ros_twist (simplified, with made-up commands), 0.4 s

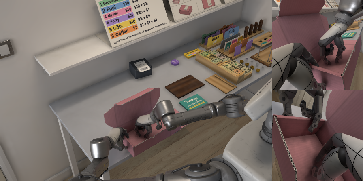R 652 25 17, -1 1 -100, 84 55 0, 4, tips 17 39 131, 17 71 133, 7 47 77, -11 44 68. L 643 135 53, -5 -49 -87, -71 63 -31, 25, tips 14 -22 134, 16 -80 136, 7 -47 80, -11 -44 71. Base. Camera -199 664 1198, 63 -45 -63, -60 -80 -3

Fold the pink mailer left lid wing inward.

right_twist: {linear: {x: 0.015, y: 0.007, z: 0.027}, angular: {x: 0.04, y: -0.06, z: 0.00}}
right_gripper: {position: 0.021}
right_thumb: {thumb_x: -0.006, thumb_y: -0.048, thumb_z: 0.011}
right_index: {index_x: -0.007, index_y: 0.047, index_z: 0.013}
right_middle: {middle_x: 0.000, middle_y: 0.000, middle_z: 0.009}
right_ring: {ring_x: 0.000, ring_y: 0.000, ring_z: 0.009}
left_twist: {linear: {x: 0.015, y: 0.005, z: 0.042}, angular: {x: -0.02, y: -0.10, z: 0.02}}
left_gripper: {position: 0.024}
left_thumb: {thumb_x: 0.000, thumb_y: 0.000, thumb_z: 0.000}
left_index: {index_x: 0.000, index_y: 0.000, index_z: 0.000}
left_middle: {middle_x: -0.001, middle_y: 0.003, middle_z: 0.001}
left_ring: {ring_x: 0.000, ring_y: 0.000, ring_z: 0.000}
cmd_vel: {linear: {x: -0.001, y: 0.000}, angular: {z: 0.000}}
